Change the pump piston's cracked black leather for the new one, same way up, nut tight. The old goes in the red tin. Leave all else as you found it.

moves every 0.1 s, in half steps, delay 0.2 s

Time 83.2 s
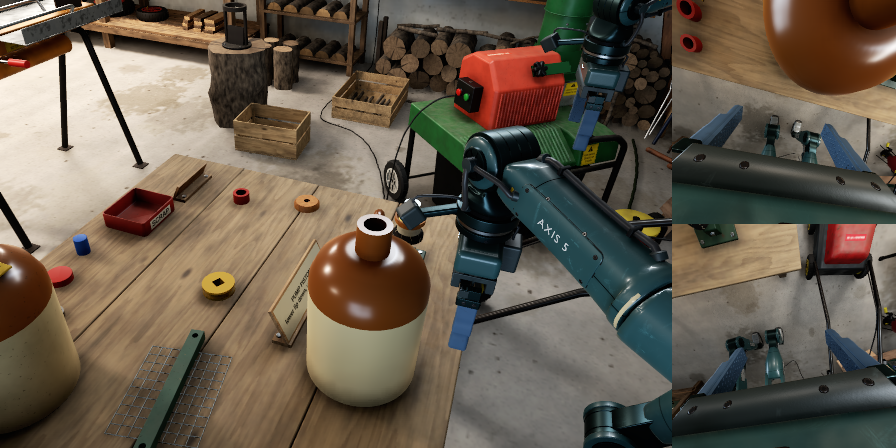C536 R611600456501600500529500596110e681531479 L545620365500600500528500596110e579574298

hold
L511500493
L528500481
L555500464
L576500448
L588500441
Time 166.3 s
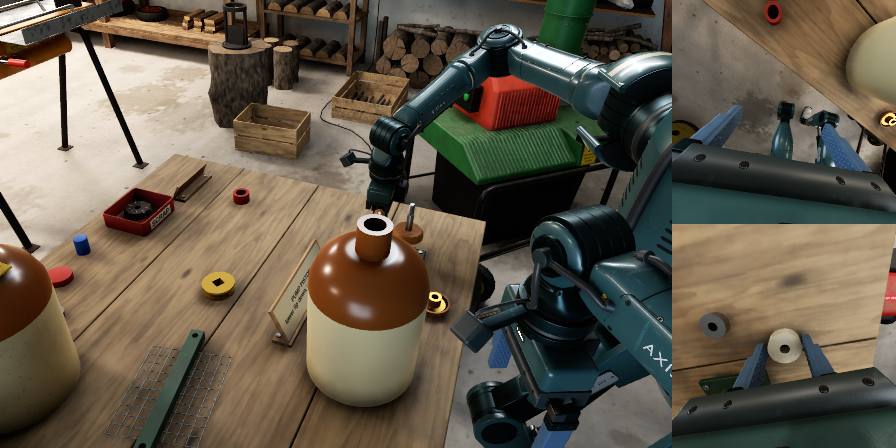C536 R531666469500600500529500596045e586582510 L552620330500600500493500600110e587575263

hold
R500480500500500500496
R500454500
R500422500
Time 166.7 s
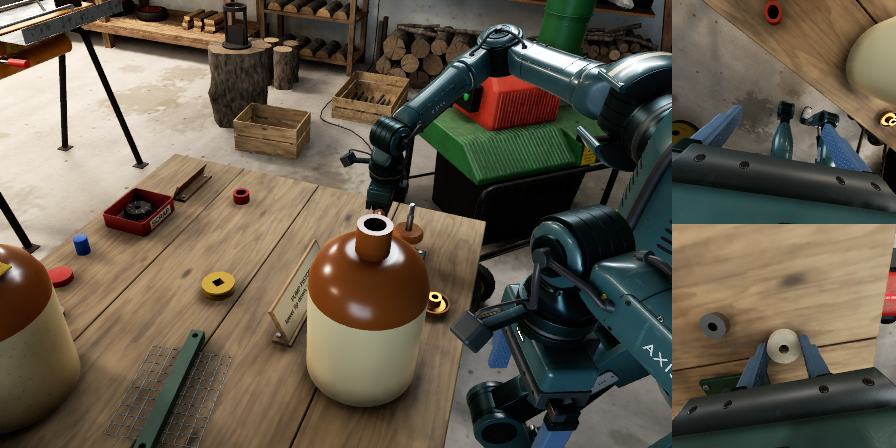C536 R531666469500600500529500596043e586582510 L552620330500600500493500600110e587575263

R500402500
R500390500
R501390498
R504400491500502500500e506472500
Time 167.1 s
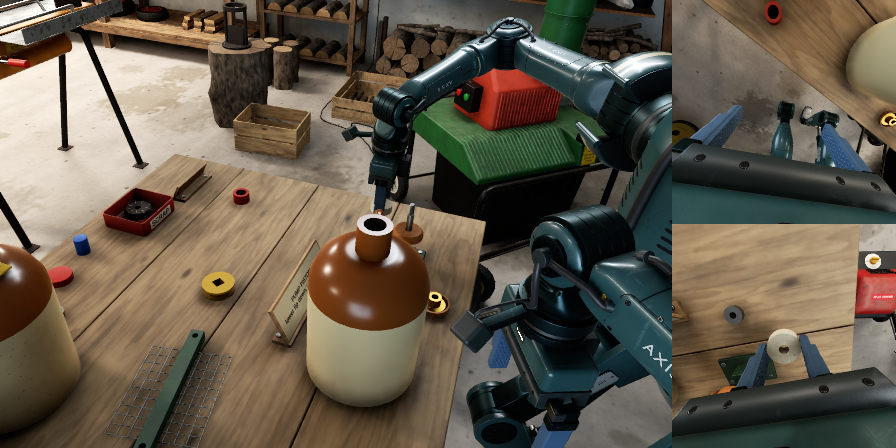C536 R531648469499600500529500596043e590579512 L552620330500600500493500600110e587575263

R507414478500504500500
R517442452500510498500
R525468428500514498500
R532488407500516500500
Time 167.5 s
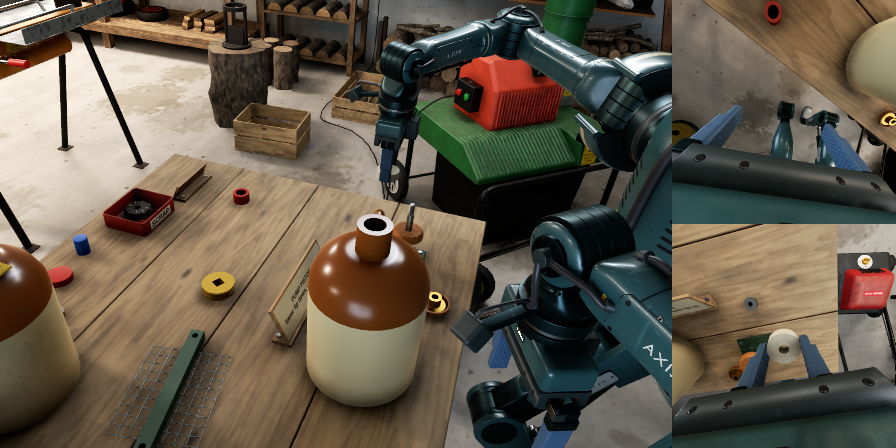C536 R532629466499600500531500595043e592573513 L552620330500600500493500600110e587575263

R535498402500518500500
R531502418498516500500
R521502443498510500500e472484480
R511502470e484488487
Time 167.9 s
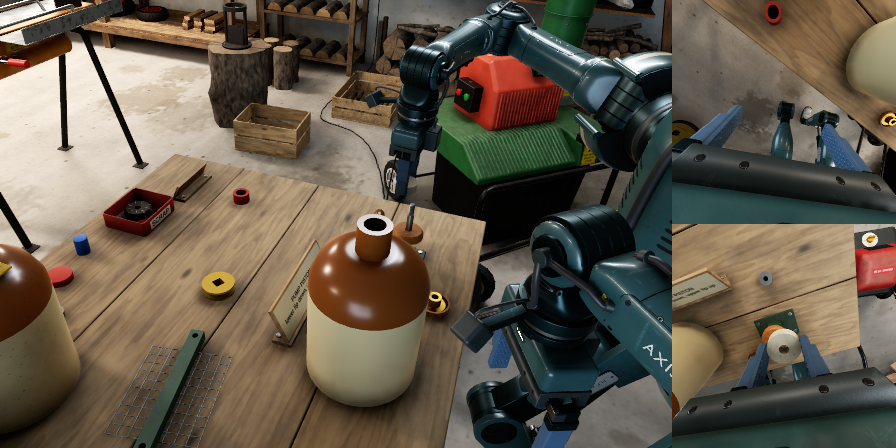C536 R539626448500600501542499591043e584571509 L552620330500600500493500600110e587575263

R503500489500502500500
hold
hold
R500502500
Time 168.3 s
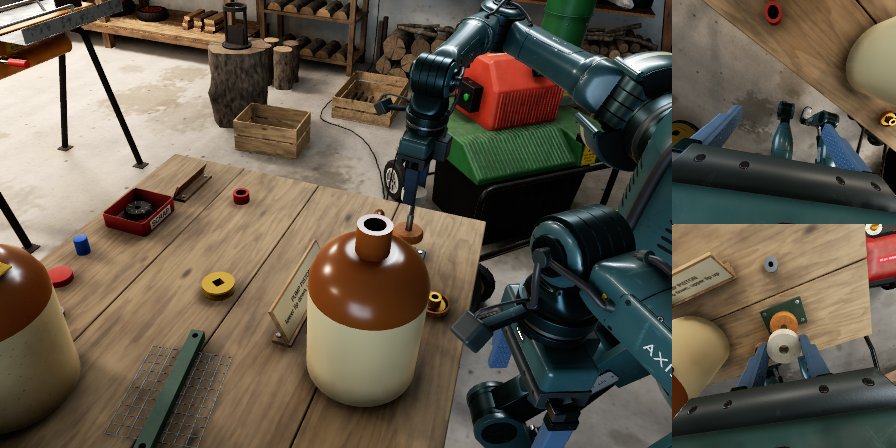C536 R541627442500600500545500589043e581568506 L552620330500600500493500600110e587575263

R499506502
R499512502
R499518502
R500522500
R500526500
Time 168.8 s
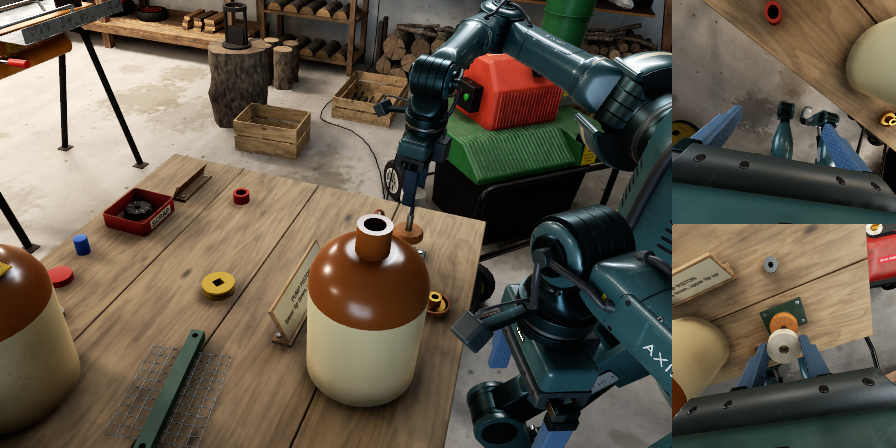C536 R541628443500600500545500589043e580569506 L552620330500600500493500600110e587575263

R500528500
R500528500
R500522500
R500514500
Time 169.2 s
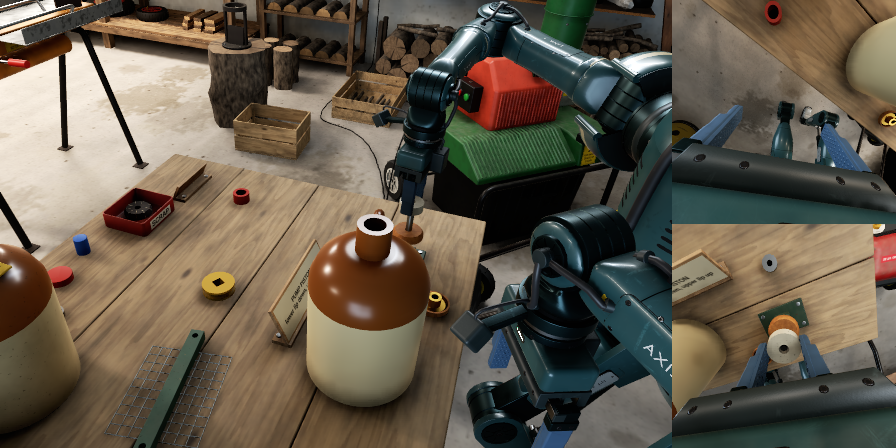C536 R541633443500600500545500589043e580571506 L552620330500600500493500600110e587575263

hold
R500510500
hold
hold
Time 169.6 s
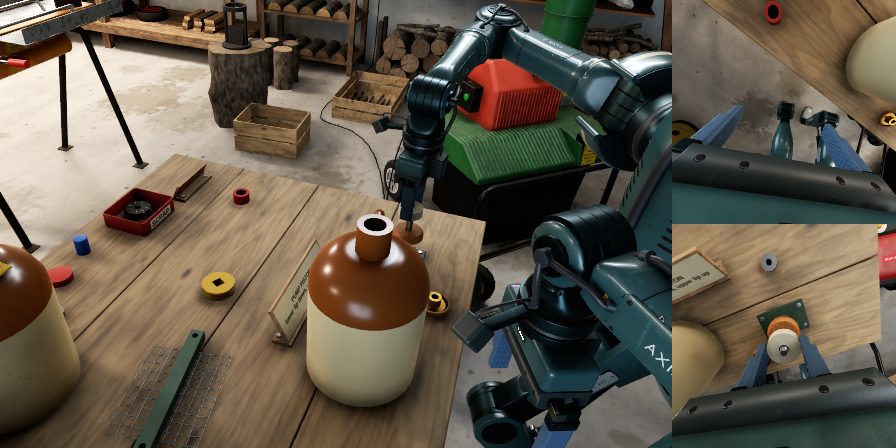C536 R541635443499600500545500589043e580572506 L552620330500600500493499600110e587575263

R500506500
R500504500
R501502498
hold
R501506498
R500506500
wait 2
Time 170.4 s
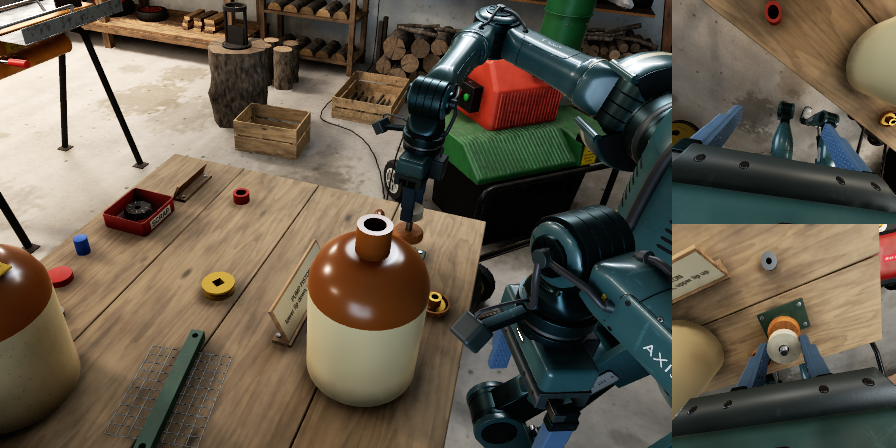C536 R541636442500600500545500589043e580572506 L552620330500600500493500600110e587575263

R500500500
hold
R500502500
R500506500
R500514500
R500524500
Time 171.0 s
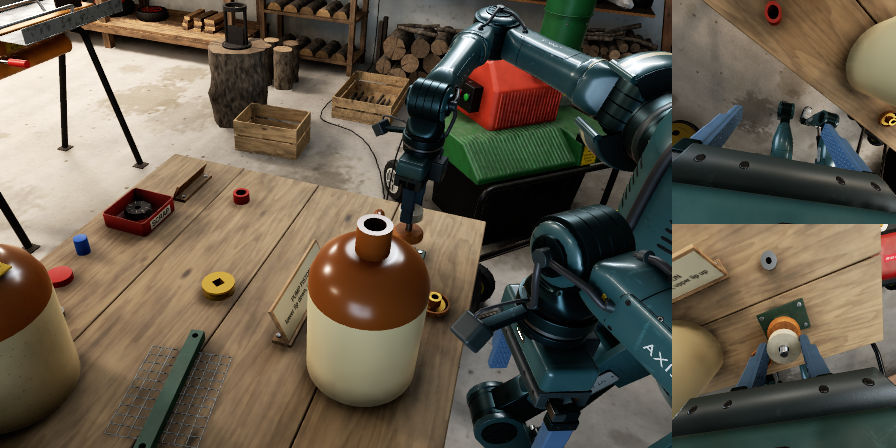C536 R541636443500600500545500589043e580572506 L552620330500600500493500600110e587575263

R500532500
R500530500
R500520500500500500510
R500510500500500500509
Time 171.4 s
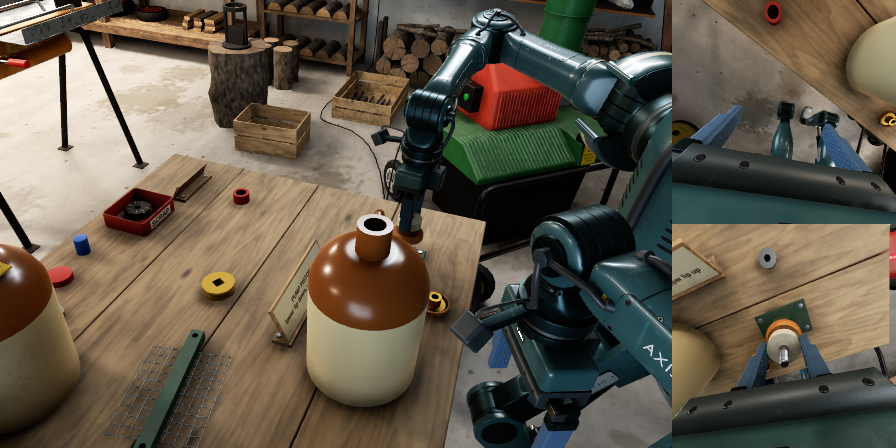C536 R541642442500600500545500589043e579574506 L552620330500600500493500600110e587575263

hold
hold
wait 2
R500478500
R500454500
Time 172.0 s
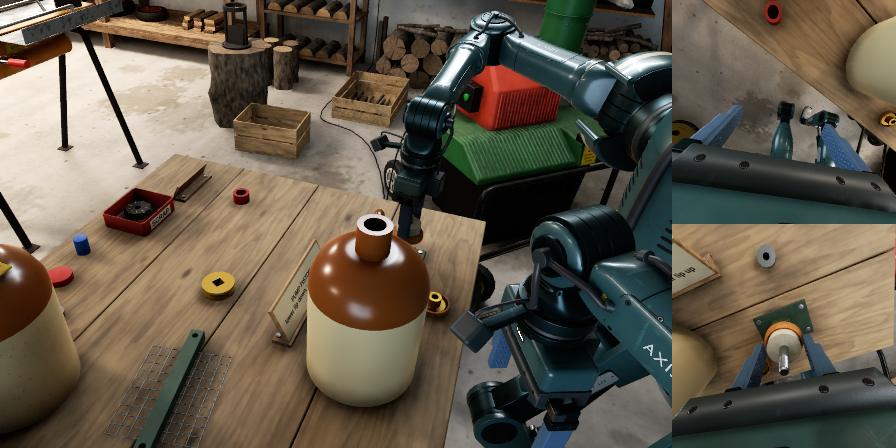C536 R541644443500600500545500589052e579575506 L552620330500600500493500600110e587575263

R501428496e507474502
R505418488500500500506e501468496
R512430466e486466485
R520456441500500500512e468470471
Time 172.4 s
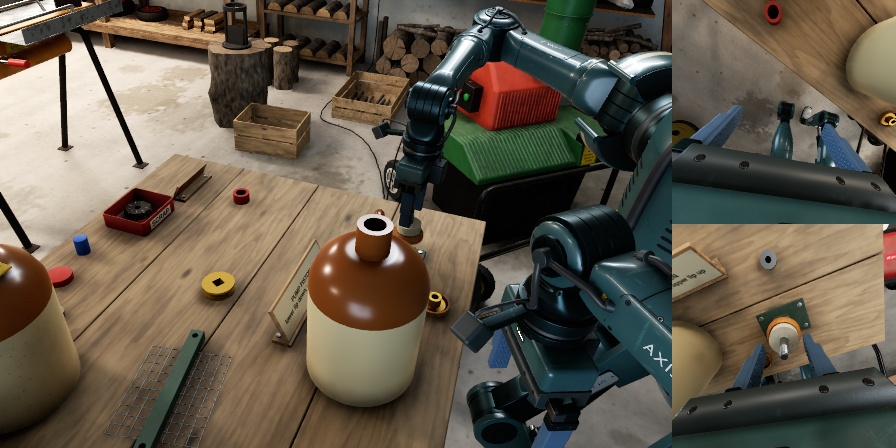C536 R541635442500600500545500589052e580572506 L552620330500600500493500600110e587575263

R529482418e450474455
R534502405500500498506e438480443
R533520409e440488441
R526536423
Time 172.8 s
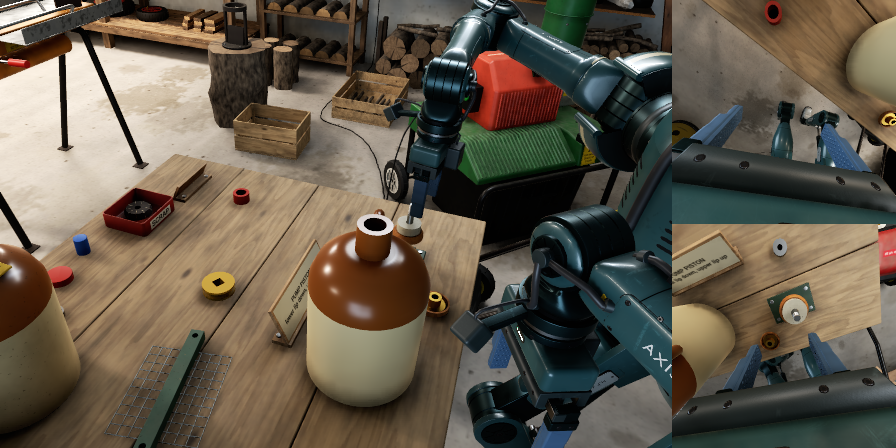C536 R545625432499600500545500589066e574565500 L552620330500600500493500600110e587575263

R518562450
R510584475498500500500
R504602491
R500602498
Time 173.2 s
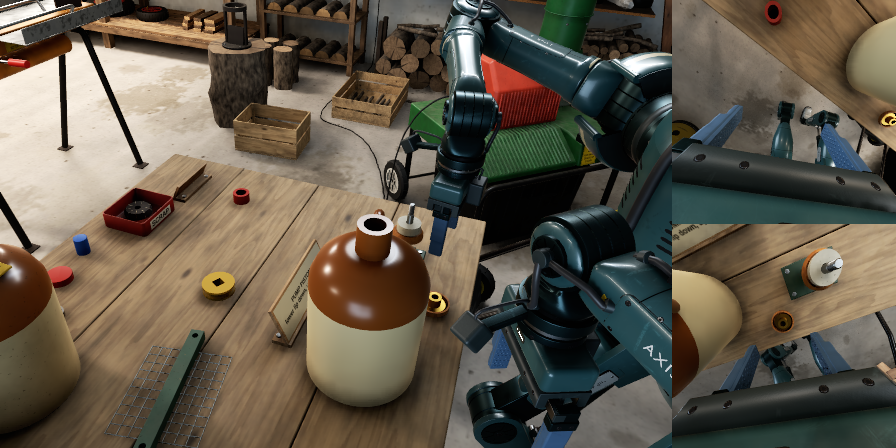C536 R551632416500600501545499589072e562565488 L552620329500600500493500600110e587575263

R500586500e489538490
R500560500
R500530500
hold
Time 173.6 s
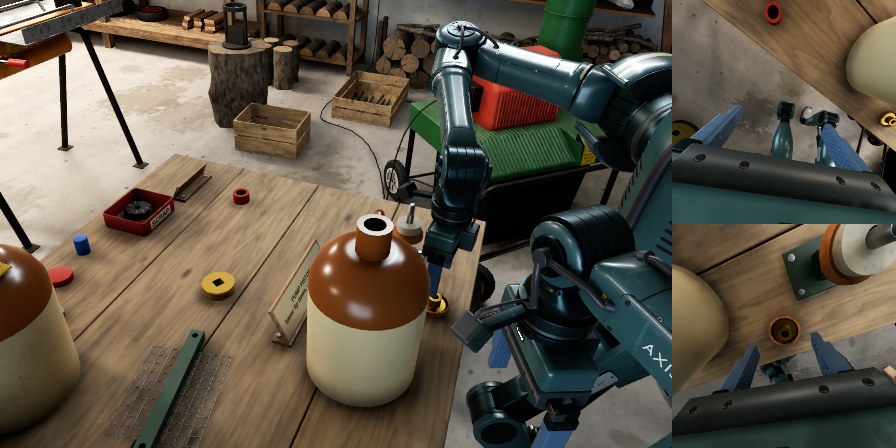C536 R551652415500600500546500589072e559575486 L552620330500600500493500600110e587575263

hold
hold
hold
R500510500
R500520500500500500497
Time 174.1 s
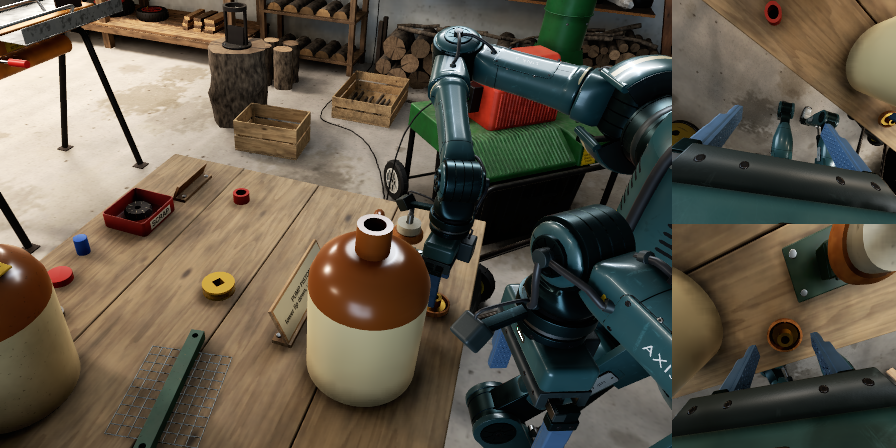C536 R551656415500600500545500589072e558577485 L552620330500600500493499600110e587576263

R500534502
R502542501500500500497
R502538500
R502528500
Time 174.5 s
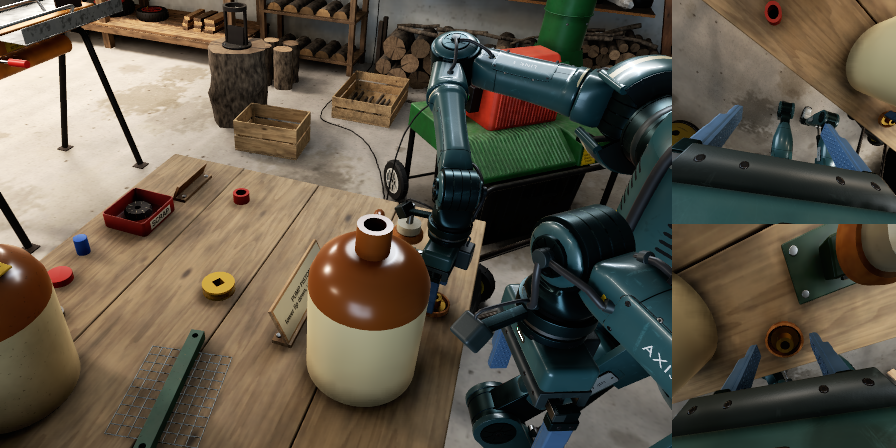C536 R551661415500600500546500589068e558579485 L552620330500600500493500600110e587576263

R500514500
hold
hold
R500500500500500500484
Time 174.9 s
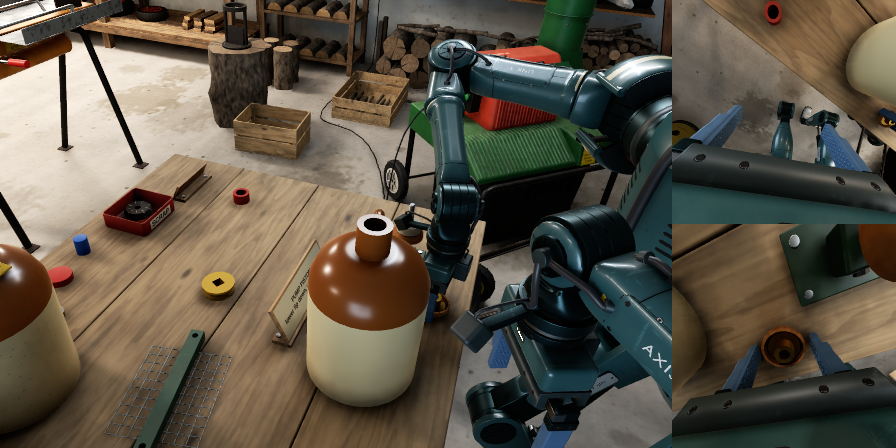C536 R552666415500600500546500589068e557583484 L552620330500600500493500600110e587576263

hold
hold
hold
hold
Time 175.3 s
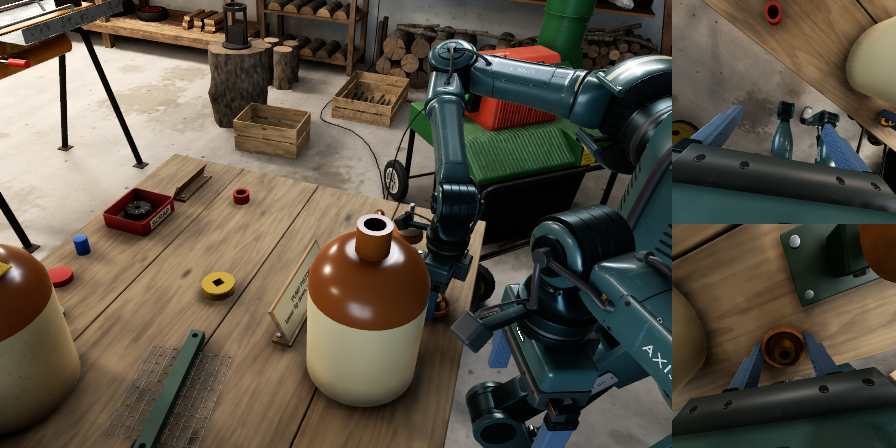C536 R552666415500600500546500589056e557583484 L552620330500600500493500600110e587576263

hold
R500478500
R500452500
R500420500
R500400500e514446513
R500388500e515438511
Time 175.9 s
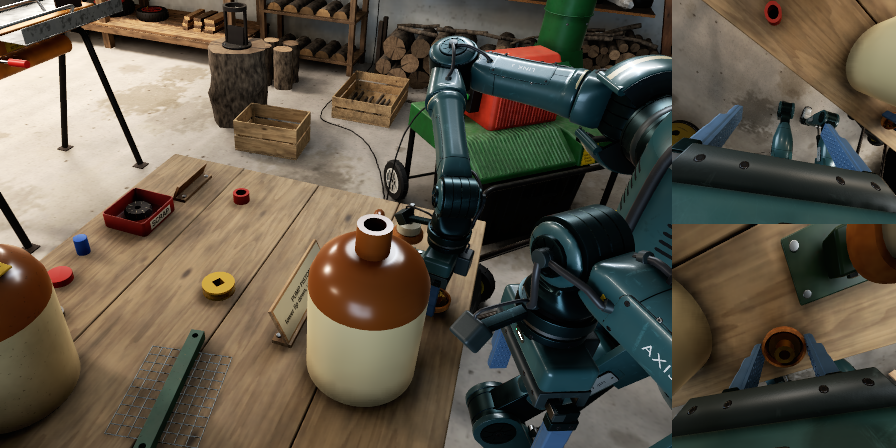C536 R552662415500600500546500589056e558580485 L552620330500600500493500600110e587576263

R500388502e517444510
R496398509e522452515
R491412523e528464522
R482442550e541484541
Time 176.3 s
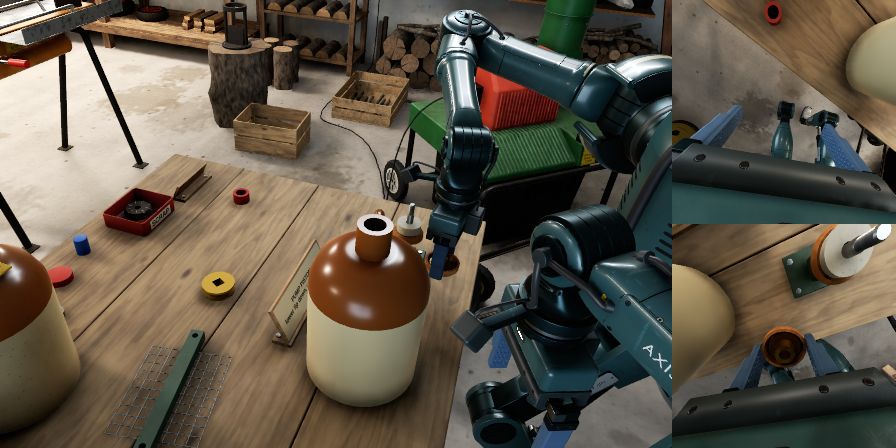C536 R552640415500600500545500589056e561569488 L552620330500600500493500600110e587576263

R470468578e553502557
R464490596e561518563
R463500598e562522559
R469504582
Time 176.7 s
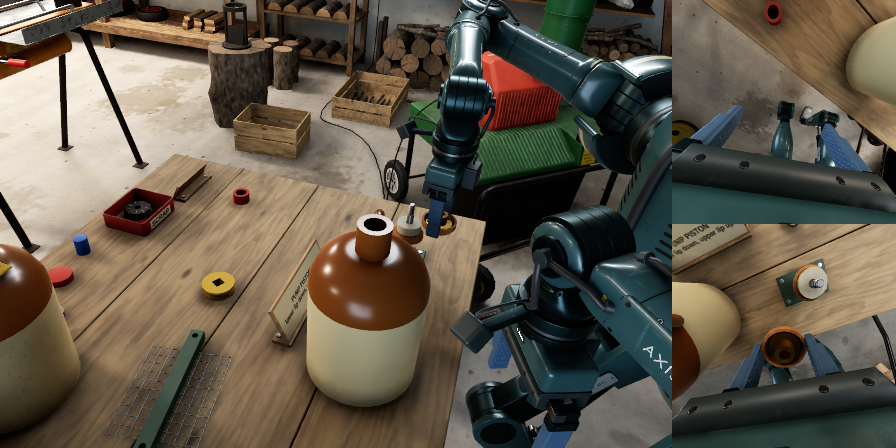C536 R548627425500600500545500589056e570565496 L552620329500600501493499600110e587576263

R478502559
R487500532
hold
hold
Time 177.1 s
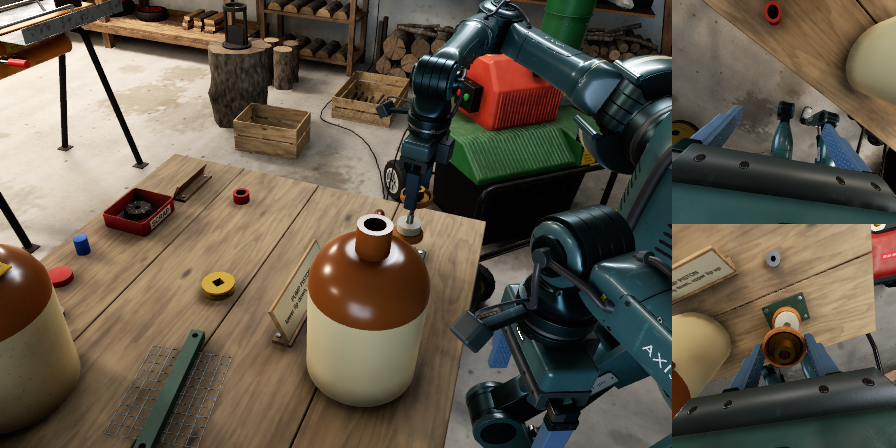C536 R542627441500600499545501589056e580569506 L552620330500600500493499600110e587576263

hold
hold
R500502500
R500504498
R500510498
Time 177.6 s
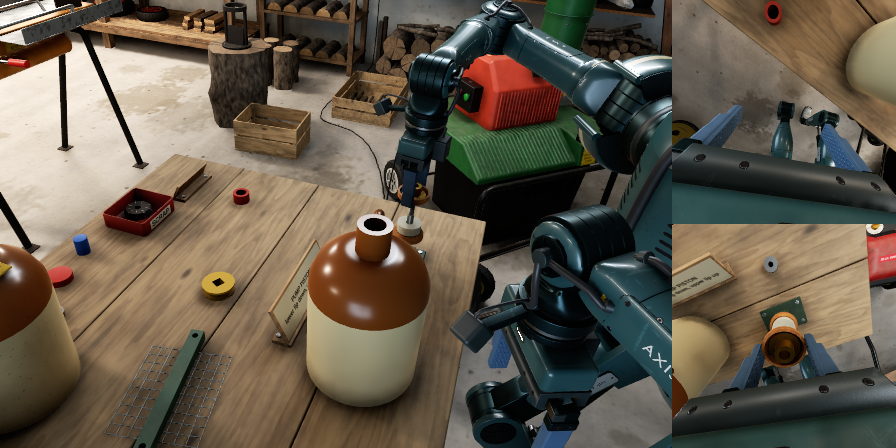C536 R541627443500600500545500589056e581569506 L552620330500600500493500600110e587576263

R500516498
R500522500
R500524500
R500526500
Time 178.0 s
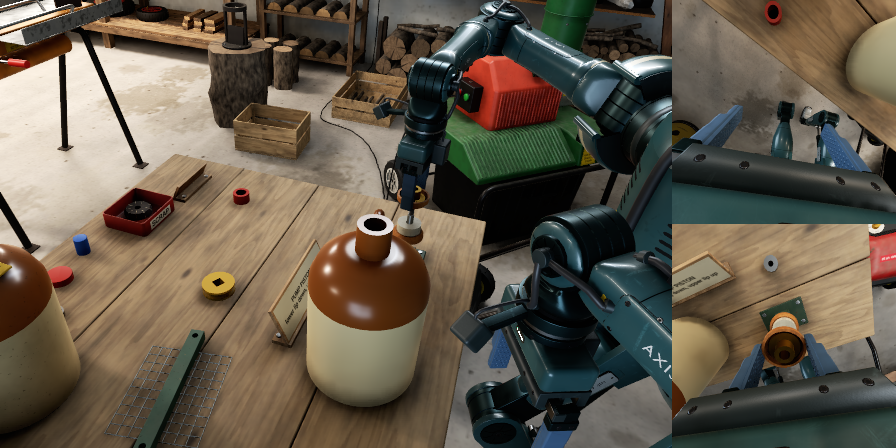C536 R541629443500600500545500589056e580570506 L552620330500600500493500600110e587576263

R500526500
R500520500
R500514500
hold
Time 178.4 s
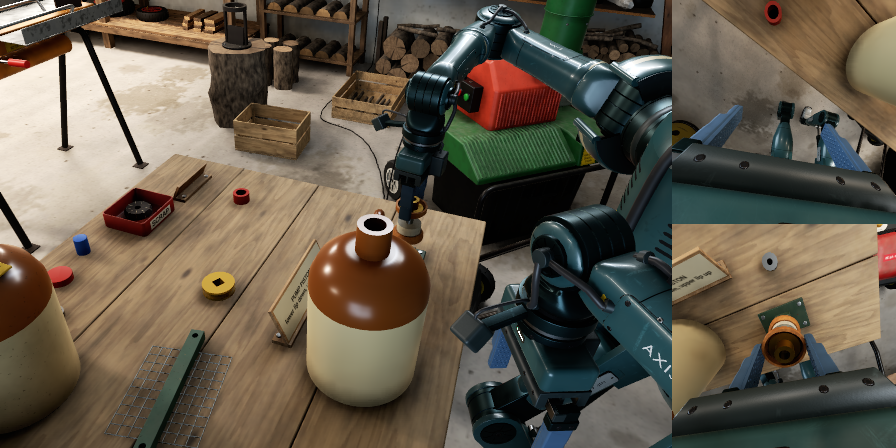C536 R541634442500600500545500589056e580572506 L552620330500600500493500600110e587576263

R498502500
hold
hold
R498506500
R498512500
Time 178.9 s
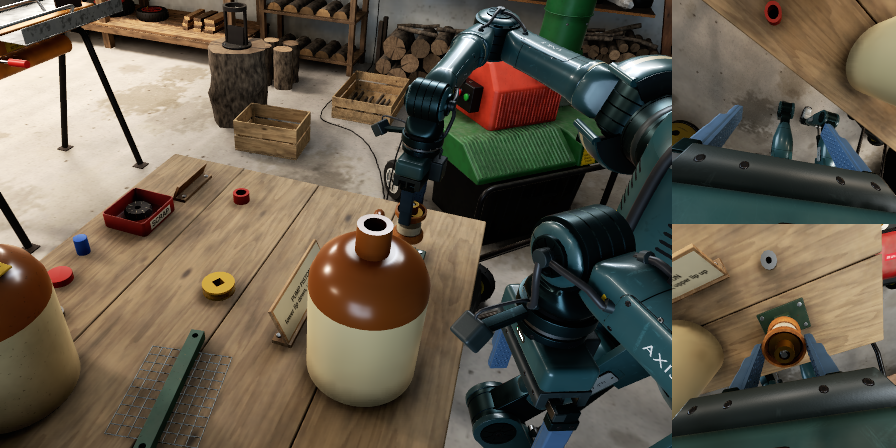C536 R541636443500600500545500589056e580573506 L552620330500600500493500600110e587576263

R498516500
R498516500502500501510
hold
R502504500500500500500
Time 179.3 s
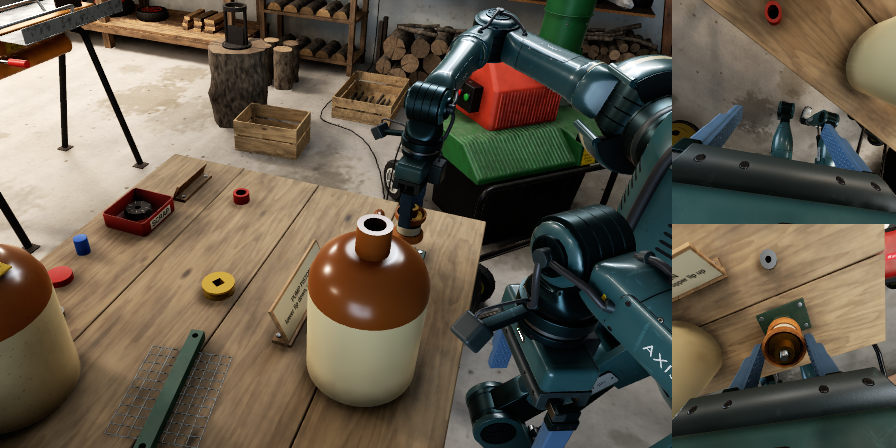C536 R541638443500600499545500589056e580573506 L552620330500600500493500600110e587576263

hold
hold
hold
R500480500
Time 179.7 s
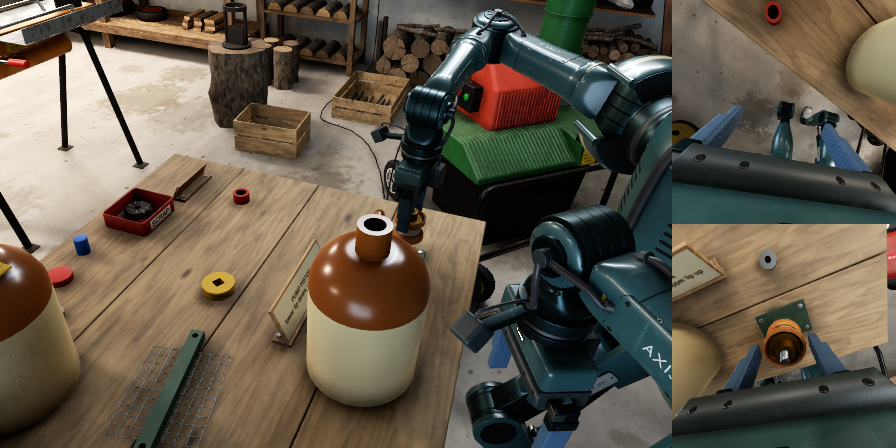C536 R541640443500600500545500589066e579574506 L552620330500600500493500600110e587576263

R499458502500500500497
R491438504500504500500e506472500
R478432510500508500494
R454448522500516500500
